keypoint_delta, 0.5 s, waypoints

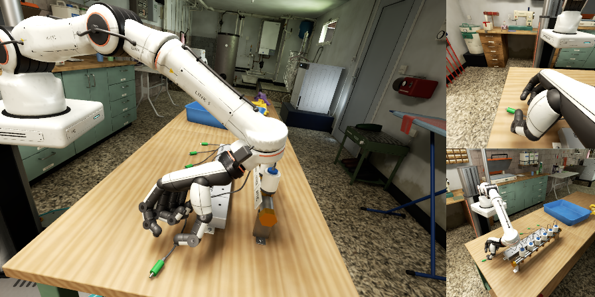R -71 367 319, -18 85 -50, -94 0 35, 15, tips 24 41 155, 25 92 156, 9 62 105, -14 57 94, -30 56 85. Base. Camera 421, 5 42 91, 99 -12 0

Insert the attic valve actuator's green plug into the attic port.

R496549475497501499498501500t500500500i500499500m500500500r501500500l500500500 B500500500
